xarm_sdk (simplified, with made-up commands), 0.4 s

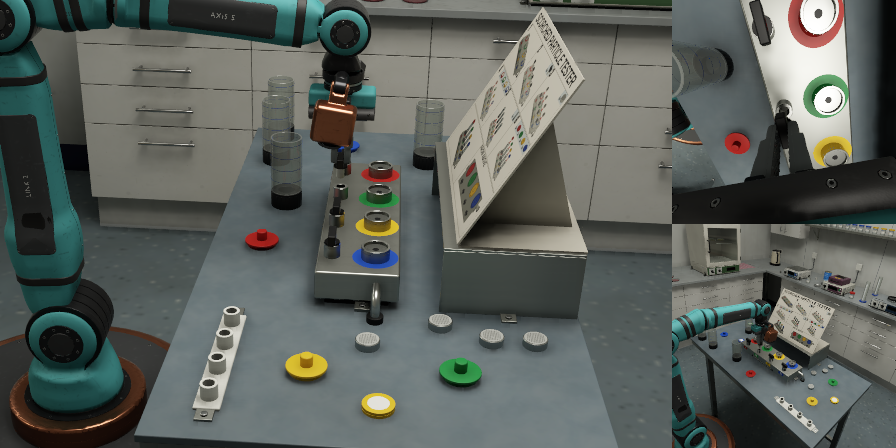R 469 293 142, 0 -1 -100, 85 52 0, 11. Base. Camera 1332 -956 753, -51 74 -44, 81 58 2
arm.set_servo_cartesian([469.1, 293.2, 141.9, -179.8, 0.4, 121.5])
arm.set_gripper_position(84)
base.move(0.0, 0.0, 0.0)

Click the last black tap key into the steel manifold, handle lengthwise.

arm.set_servo_cartesian([468.4, 297.2, 135.7, -179.9, 0.1, 121.4])
arm.set_gripper_position(0)
